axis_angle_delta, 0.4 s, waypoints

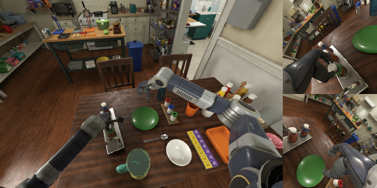R 572 -51 290, 0 0 -100, 85 53 0, 55, tips 15 12 124, 24 82 126, 6 82 125, -10 40 66, -21 39 60. L 448 170 181, 0 -1 -100, -98 -19 0, 24, tips 14 -26 124, 25 -65 125, 8 -66 125, -10 -42 57, -22 -41 51. Base. Camera 114 -4 778, 70 -5 -71, -7 -100 0

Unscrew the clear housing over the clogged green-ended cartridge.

right position: 0.1 -0.1 0.0; rotation: 0.94 0.34 -0.04 0.1; thumb: 0.0 0.0 0.0; index: 0.0 0.0 0.0; middle: 0.1 0.0 0.0; ring: 0.0 0.0 0.0; little: 0.1 0.0 -0.1
left position: -0.1 -0.2 0.1; rotation: 0.01 0.00 1.00 44.0; gripper: 0.9; thumb: 1.1 -4.2 -2.0; index: -0.4 2.1 -0.8; middle: -0.2 2.2 -1.1; ring: 0.0 0.0 0.0; little: 0.0 -0.1 -0.1
base: 0.0 0.0 0.0
